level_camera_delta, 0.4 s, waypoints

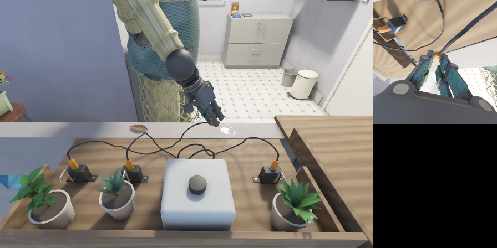R 100 408 528, 51 86 3, -57 31 76, 17. Camera 559, 0 64 77, 100 0 0

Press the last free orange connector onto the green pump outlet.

R456498476462465538484
